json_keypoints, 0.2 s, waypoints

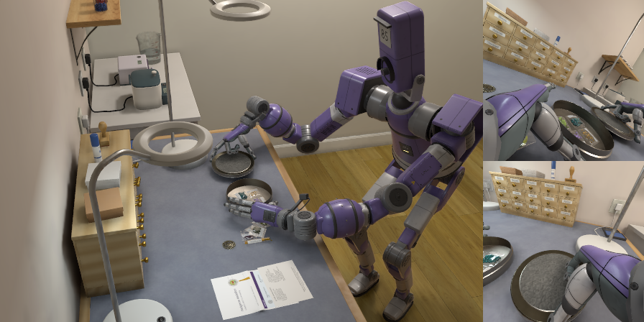R 503 -436 25, 23 36 -91, 86 -52 1, 96, tips 17 -25 118, 20 35 72, 3 136 115, -10 32 69. L 628 -186 26, -43 -81 -40, -81 54 -21, 96, tips 21 19 120, 26 -144 97, 5 -153 102, -15 -132 109. Camera 1547 762 1049, -56 -62 -54, -74 67 0
{"right": {"points": [475.7, -478.3, 133.6, 453.7, -405.5, 24.1, 552.8, -465.5, 25.7], "thumb": [17.0, -25.1, 117.7], "index": [20.2, 35.1, 71.9], "middle": [3.1, 136.4, 115.4], "ring": [-9.7, 31.6, 69.1]}, "left": {"points": [680.5, -89.3, 74.6, 581.4, -154.3, 13.6, 675.5, -217.5, 38.5], "thumb": [21.4, 18.7, 120.1], "index": [26.4, -143.5, 96.7], "middle": [4.7, -152.9, 101.9], "ring": [-15.0, -132.4, 109.4]}}

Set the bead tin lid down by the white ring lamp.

{"right": {"points": [476.1, -477.4, 119.6, 460.7, -408.6, 10.2, 546.7, -460.8, 11.6], "thumb": [15.3, -18.7, 120.8], "middle": [4.9, 121.6, 123.2], "ring": [-10.1, 31.7, 69.3]}, "left": {"points": [680.5, -89.1, 74.6, 581.4, -154.2, 13.6, 675.5, -217.3, 38.5], "thumb": [21.5, 17.6, 120.5], "index": [26.4, -143.7, 96.6], "middle": [4.7, -152.6, 102.7], "ring": [-14.9, -132.9, 109.5]}}
